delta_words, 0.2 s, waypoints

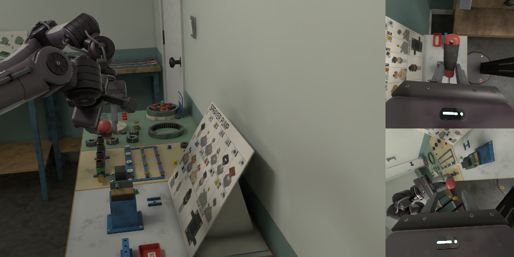R -225 303 972, -9 58 81, -21 79 -58, 59. L -228 374 1078, 8 86 -50, -99 2 -12, 28. Base. Camera 646, -1 33 94, 100 3 0

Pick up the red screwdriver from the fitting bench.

R left 1 down 6 away 8 tipaway 0 L left 7 up 7 away 4 tipnear 2 tipleft 1 close 28
